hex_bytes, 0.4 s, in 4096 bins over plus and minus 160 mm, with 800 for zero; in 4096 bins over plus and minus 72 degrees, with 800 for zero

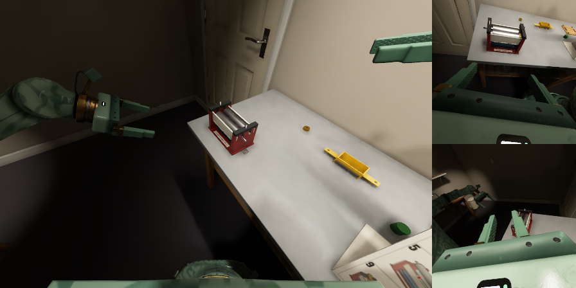R 258 76 252, -84 25 48, 49 0 87, 34. L -208 289 333, 77 55 33, 39 0 -92, 110. Base. Head 0 50. Camera 486, 0 77 64, 100 0 0

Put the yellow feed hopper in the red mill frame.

800800800800800800B1380080080080080080000062F60B727800800
